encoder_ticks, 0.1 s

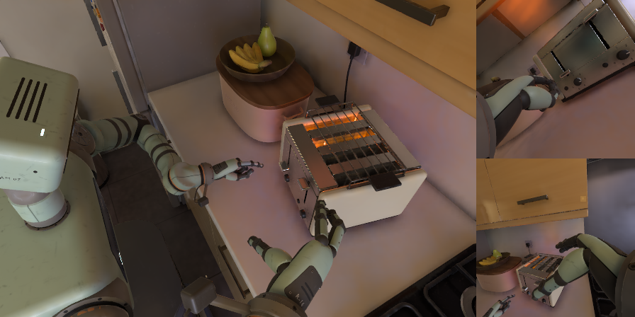R joints 21 80 46 133 -101 77 -122, 346 -243 401, 28 82 -49, 95 -15 29, 81, tips 13 -10 103, 18 89 104, 3 90 105. L joints 41 48 -62 134 4 -95 121, 467 98 42, 65 -21 -73, -76 -8 -65, 0, tips 28 -66 79, 24 -92 102, 4 -34 54. Torso joints 248. Camera 211 -392 758, 28 60 -75, 89 -46 -4
2285,2959,2576,3565,896,2926,655,81,13,-10,103,18,89,104,3,90,105,2516,2591,1345,3571,2089,965,3427,0,28,-66,79,24,-92,102,4,-34,54,248

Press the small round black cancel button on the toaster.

2285,2959,2576,3565,896,2926,655,81,13,-10,103,18,89,104,3,90,105,2516,2592,1345,3570,2089,968,3427,0,28,-66,79,24,-93,101,4,-34,54,248
